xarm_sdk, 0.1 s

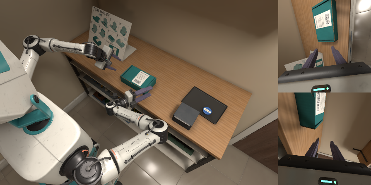R 567 -143 917, 92 -36 -16, 17 0 99, 50. L 590 133 973, 56 -1 -83, -83 0 -56, 60. Base. Camera 105 -419 1701, 44 34 -83, 59 -81 -2
right.set_servo_cartesian([566.8, -142.5, 916.8, 99.3, 3.3, 69.4])
right.set_gripper_position(333)
left.set_servo_cartesian([590.0, 133.3, 973.2, -145.9, -0.5, -90.5])
left.set_gripper_position(399)
base.move(0.0, 0.0, 0.0)

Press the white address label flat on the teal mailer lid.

right.set_servo_cartesian([566.8, -142.5, 916.6, 99.3, 3.3, 69.4])
left.set_servo_cartesian([589.1, 140.8, 976.3, -146.1, -0.3, -90.4])
